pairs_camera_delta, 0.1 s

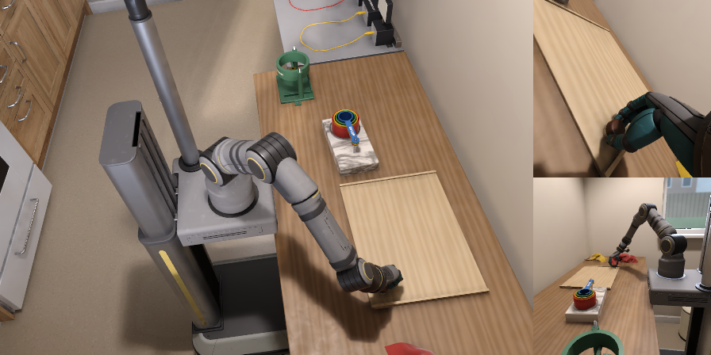R 299 277 1142, 10 61 78, 90 -39 19, 22, tips 12 20 105, 18 55 106, 4 54 105. Base. Camera 1131, -10 -61 -78

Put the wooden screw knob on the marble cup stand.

position x=+0 y=+0 z=-1 grip=-15 thumb thumb_x=+2 thumb_y=+18 thumb_z=-5 index index_x=-1 index_y=-12 index_z=-4 middle middle_x=+0 middle_y=-5 middle_z=-2 | base forward=+0 left=+0 turn_left=+0.0
